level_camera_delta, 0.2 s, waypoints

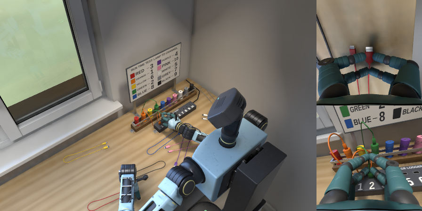R 15 1208 1127, -64 18 74, 77 16 62, 0, tips 18 -5 131, 19 6 132, -19 9 131, -19 -7 131. L -155 1293 655, 0 100 0, 38 0 -92, 10, tips 19 13 108, 19 -13 108, -19 -7 109, -19 7 109. Base. Camera 1294, -1 70 71, 100 2 0

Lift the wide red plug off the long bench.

R500501500500500500501t500512494i500480490m500483492r500517491 L500485500500500500490t500499500i500502498m500504498r500496498 B500500500
